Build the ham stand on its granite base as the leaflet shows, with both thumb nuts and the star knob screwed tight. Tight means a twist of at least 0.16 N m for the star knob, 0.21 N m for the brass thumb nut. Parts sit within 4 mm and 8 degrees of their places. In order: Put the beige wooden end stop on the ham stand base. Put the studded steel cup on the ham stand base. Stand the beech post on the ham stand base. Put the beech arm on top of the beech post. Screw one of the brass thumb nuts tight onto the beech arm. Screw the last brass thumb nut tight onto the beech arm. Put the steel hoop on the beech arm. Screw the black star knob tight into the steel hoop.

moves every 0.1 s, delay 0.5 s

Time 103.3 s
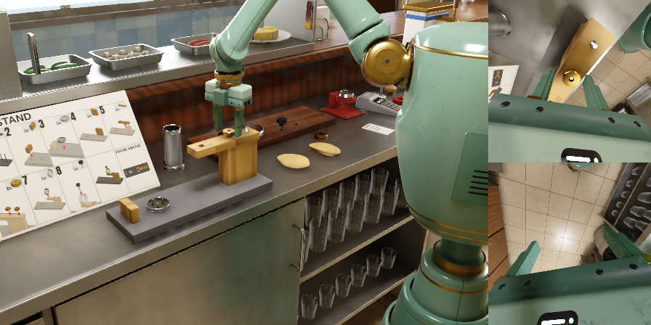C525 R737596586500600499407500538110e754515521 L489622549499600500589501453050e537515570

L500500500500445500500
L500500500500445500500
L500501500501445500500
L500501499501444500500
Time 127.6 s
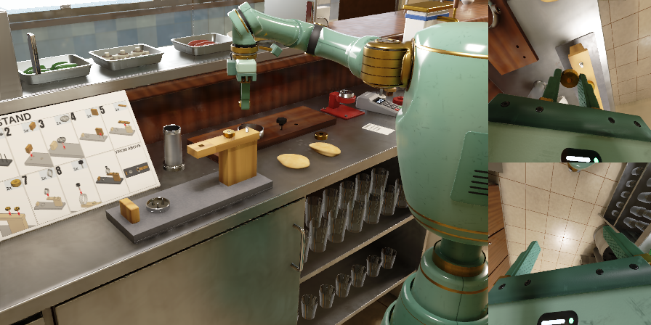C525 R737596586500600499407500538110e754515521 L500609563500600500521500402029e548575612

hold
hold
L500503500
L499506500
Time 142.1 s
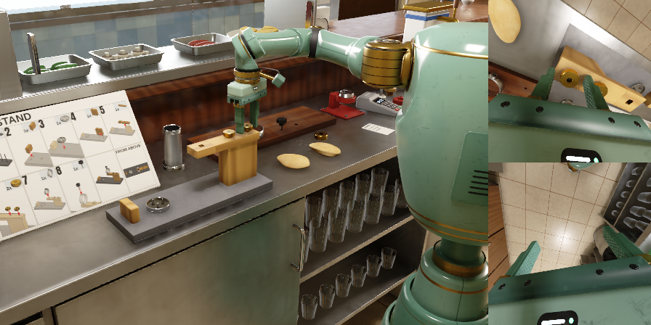C525 R737596586500600499407500538110e754516521 L501622559499600499452499412050e549576613

L500499499500480500500
L500500499
hold
L500500500500505500500
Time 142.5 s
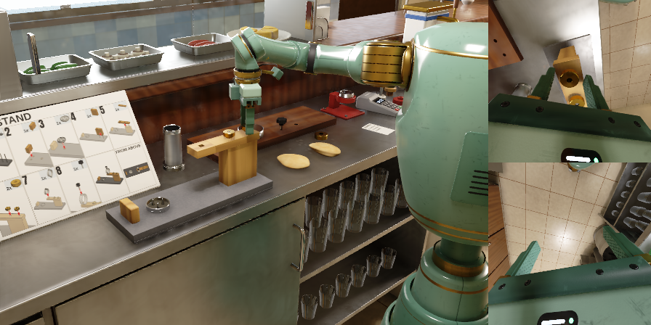C525 R737596586500600499407500538110e754516521 L500622559499600499531500405050e548587611

L500500500500524500500
L500500500500545500500
L500501500500555499500
L500501500500557499500e503470506
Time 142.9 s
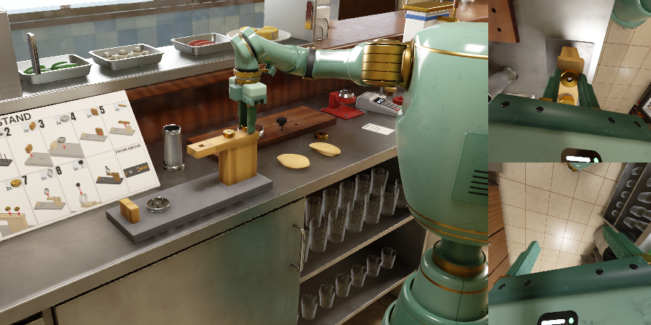C525 R737596586500600499407500538110e754516521 L501622559499600499554500416029e547591610

L500501500500558499500
L500501500500557499500
L500501500500557499500
L500501500500557499500
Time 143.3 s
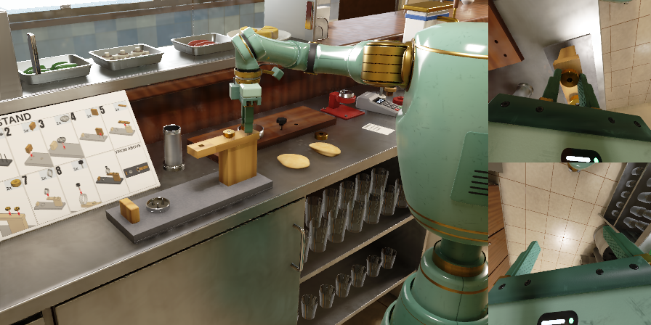C525 R737596586500600499407500538110e754516521 L501622559498600499511499401029e548587611

L501501500500557499500
L501501500500556500500
L500501500500557500500
L500501500500557499500
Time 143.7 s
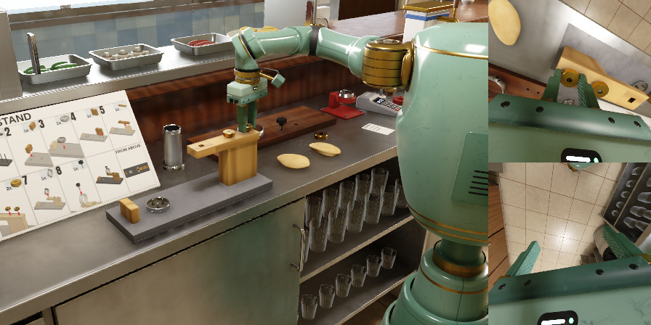C525 R737596586500600499407500538110e754516521 L501622559499600500432499427029e549575613

L500501500500556499500
L500501500500557500500
L500501500500557500500
L501501500500557500500
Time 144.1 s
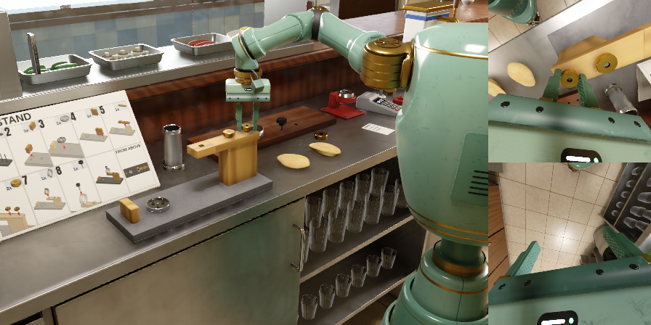C525 R737596586500600499407500538110e754516521 L501622558498600500400498505029e550563613

L500501500500556500500
L500501500499557499500
L500501500499557499500
L500501500500556500500
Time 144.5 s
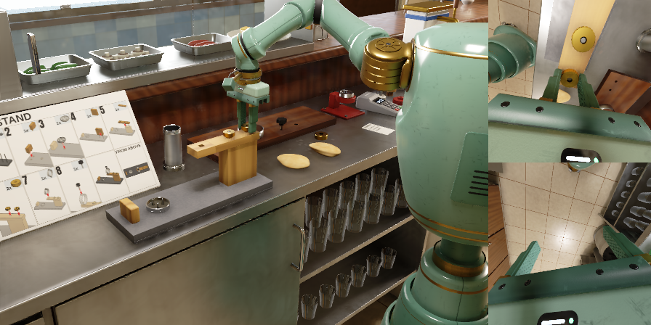C525 R737596586500600499407500538110e754516521 L501622558499600500439499579029e550551610

L500501500500556500500
L500501500500557500500
L500501500500556500500
L500501500499556500500
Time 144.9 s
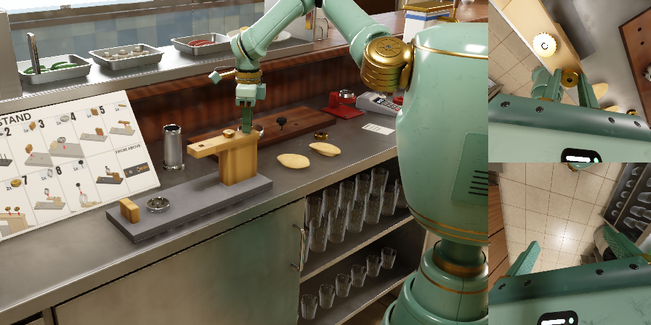C525 R737596586500600499407500538110e754516521 L501622558499600499520501598029e550539605

L500501500499556500500
L500501500500555500500
L500501500500547500500
L500501500500536500500
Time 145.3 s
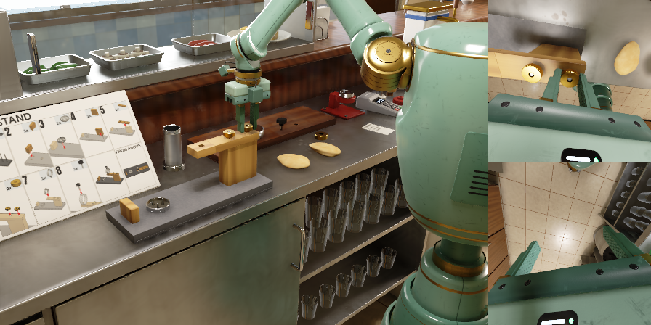C525 R737596586500600499407500538110e754516521 L501623558499600500587501549029e549527596

L500501500500520500500
hold
hold
L500501500500499500521
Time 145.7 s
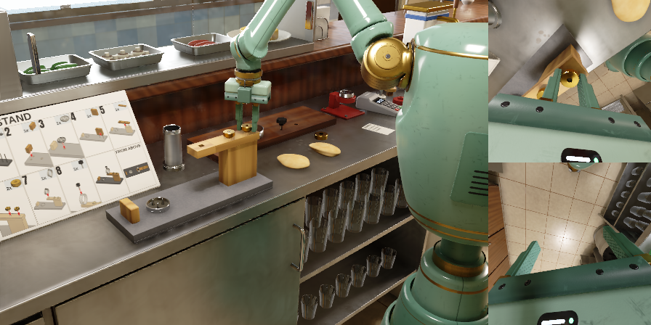C525 R737596586500600499407500538110e754516521 L501623558499600499595501469029e547517584

hold
hold
hold
L500499499500496500500
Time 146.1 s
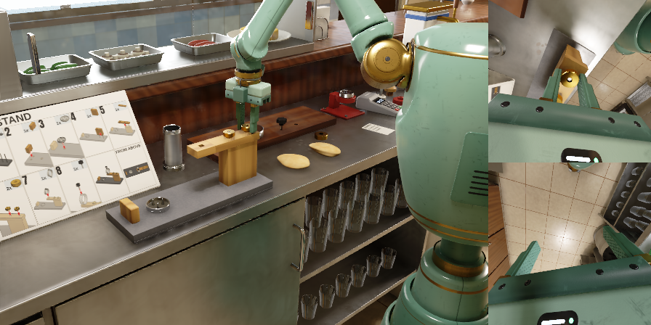C525 R737596586500600499407500538110e754516521 L501623558499600500584501445029e546514578

L501499499500477499500
L500500500501455499500
L500500501501446500500
L500500500500444500500
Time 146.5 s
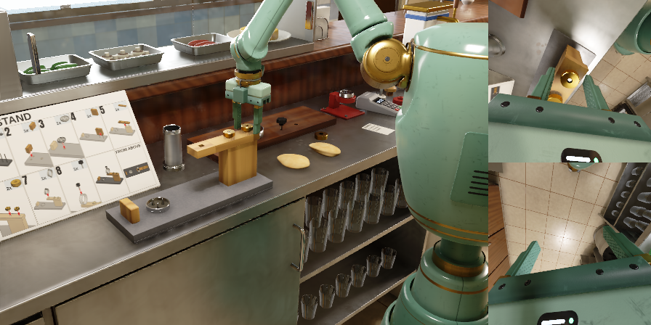C525 R737596586500600499407500538110e754516521 L501623558499600500584501446050e546514578

L500500499500444500500
L500500499500445500500
L500500500501445500500
L500500500501444500500
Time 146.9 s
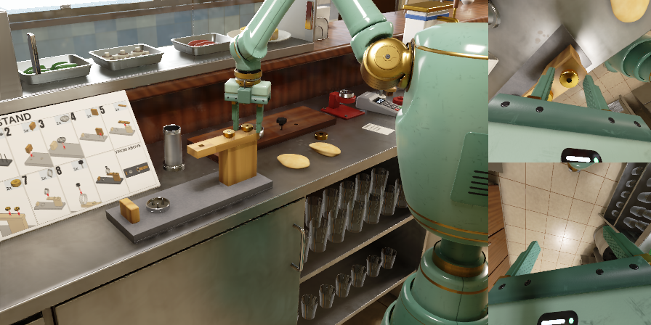C525 R737596586500600499407500538110e754516521 L501623558499600500599501488050e547517584

L500500500500445500500
L500500500500446500500
L500500500500444500500
L500500500500444500500
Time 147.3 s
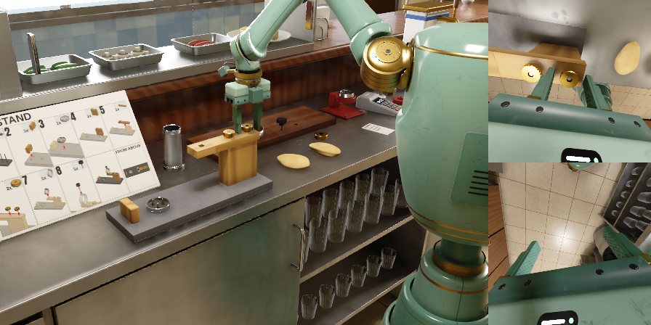C525 R737596586500600499407500538110e754516521 L501623558499600499575501567050e549527596

L499499500500445500500
L500499499500445500500
L500500499501445500500
L500500499501445500500
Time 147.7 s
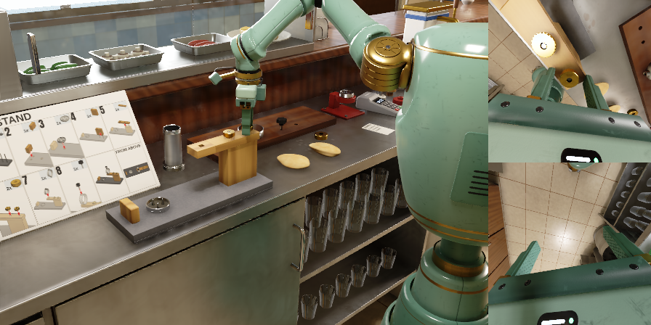C525 R737596586500600499407500538110e754516521 L501623558499600500499500600050e550539605

L500500499500445500500
L500500500500444500500
L500500500500445500500e499522502
L500500499500444500500
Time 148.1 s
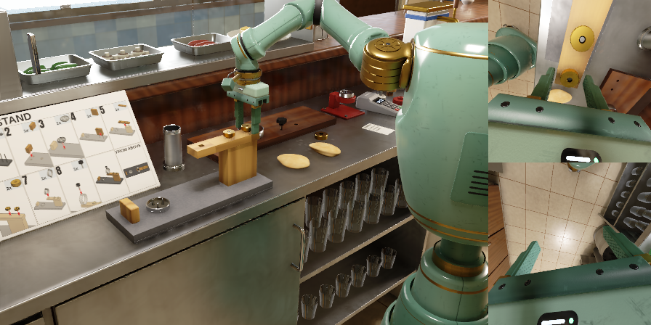C525 R737596586500600499407500538110e754516521 L501622558499600499425500566050e550552610

L500500499501444500500
L500500499501445500500
L499499500500445500500
L499500500500445500500
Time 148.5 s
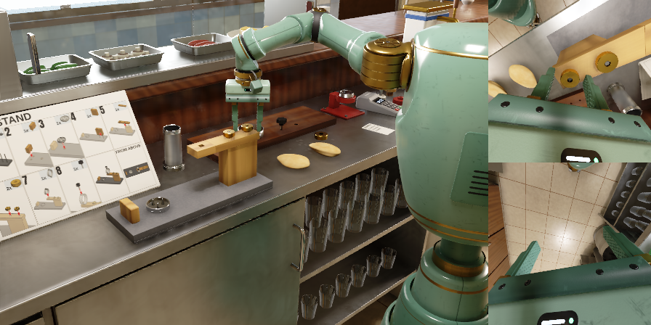C525 R737596586500600499407500538110e754516521 L501622559499600499401498487050e550564613

L500500499501444500500
L500500499501446500500
L500499500500454500500
L500500500500465500466
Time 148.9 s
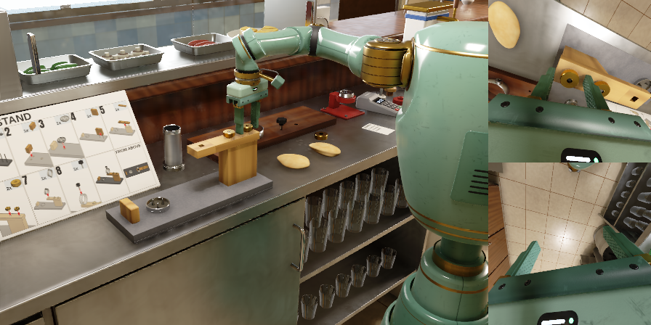C525 R737596586500600499407500538110e754515521 L501622559499600499444499417050e549575613

L500500500501481500500
L500500499501494500500
hold
L500500500500504500500
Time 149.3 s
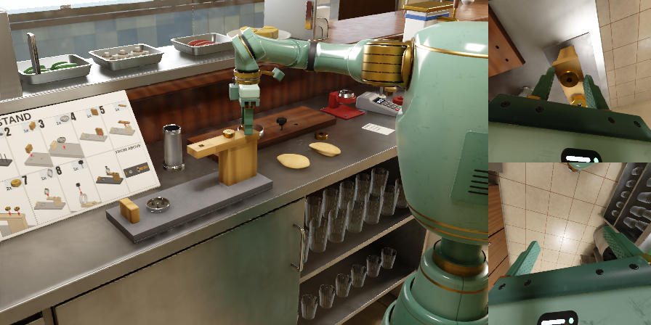C525 R737596586500600499407500538110e754515521 L500622559499600499523500403050e548586611

L500500500500524500500
L500500500501545500500
L500500500500554500500
L500500500500555499500
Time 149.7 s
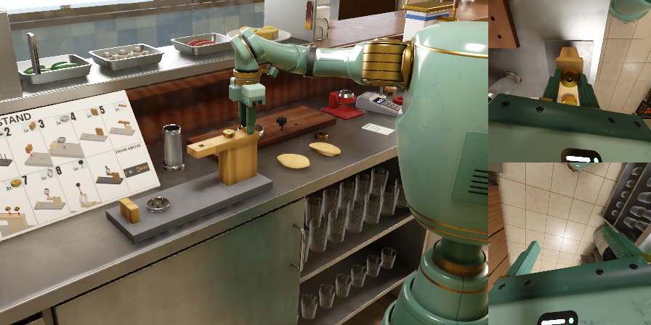C525 R737596586500600499407500538110e754515521 L500622559499600499546500411029e548590610

L500500500500555499500
L500500500500555500500
L500500500500555500500
L500500499500555499500
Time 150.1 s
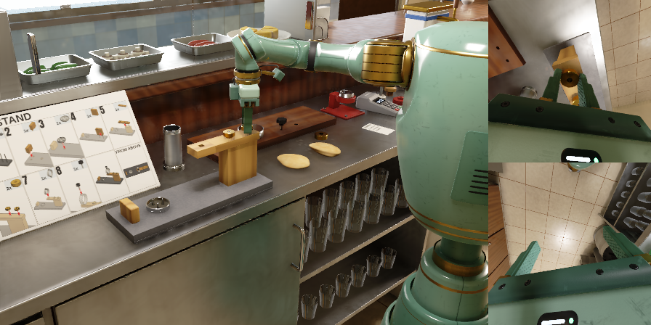C525 R737596586500600499407500538110e754515521 L500622559498600500503500400029e548586611

L500500499500555499500
L500500499500555500500
L500501499500555500500
L500501499500555500500e501471495
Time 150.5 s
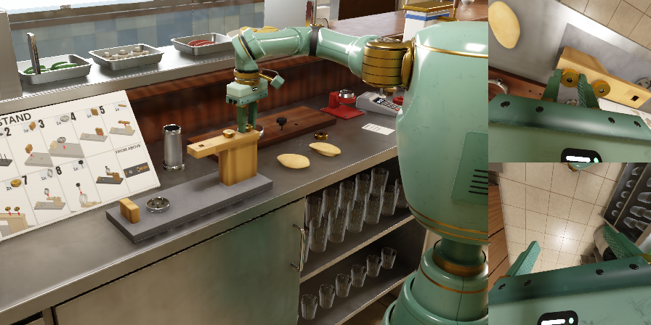C525 R737596586500600499407500538110e754515521 L500622559499600500428499431029e549575613

L500501499500554500500
L500501499500554500500
L500501499500555500500
L500501500499555500500
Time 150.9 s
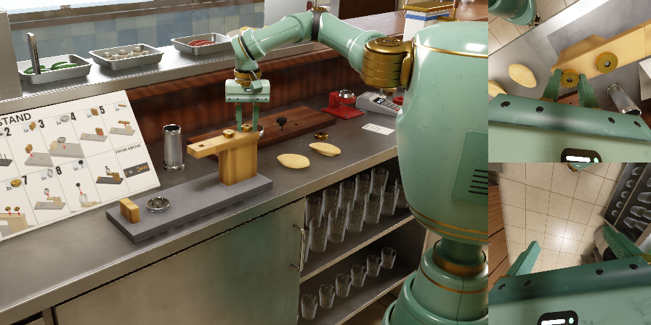C525 R737596586500600499407500538110e754515521 L501622559499600500400499508029e550563613

L500501500499554500500
L500501500500554499500
L500501500500555499500
L500501500500555500500
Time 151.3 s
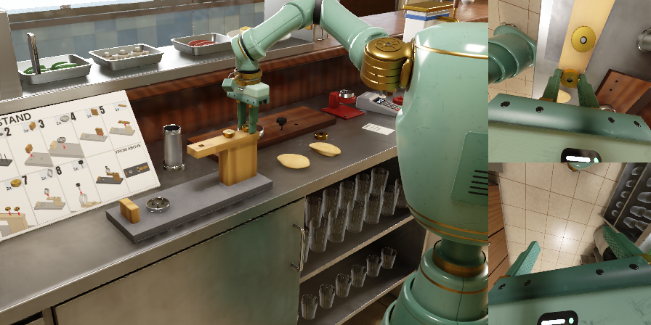C525 R737596586500600499407500538110e754516521 L501623558499600500439499579029e550551610

L500501500500554500500
L500501500500555500500
L500500500499555500500e496472475
L500500500499555500500
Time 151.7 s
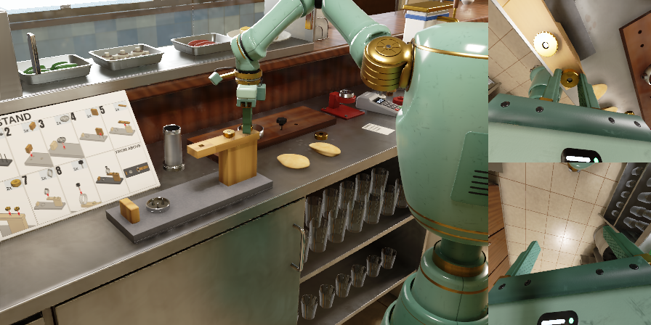C525 R737596586500600499407500538110e754516521 L501623558499600500517501599029e550540605

L500500500500555500500
L500500500500552500500
L500500500500545500500
L500500500500535500500
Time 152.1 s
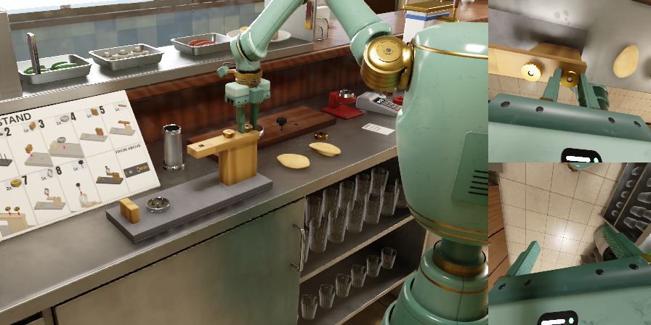C525 R737596586500600499407500538110e754516521 L501623558499600500584501554029e549529597

L500500500500520500500
hold
hold
L500500500500500500521
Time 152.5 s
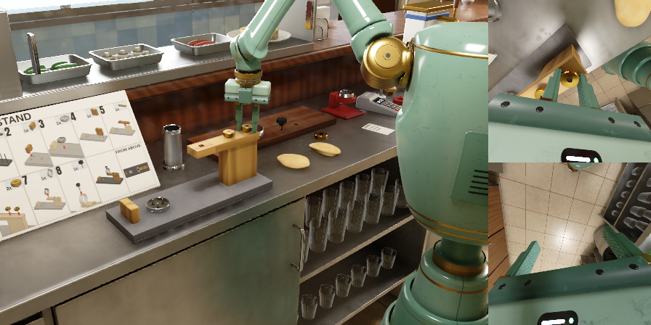C525 R737596586500600499407500538110e754515521 L501623558499600499597501476029e547517585

hold
hold
hold
L500500500500496500500
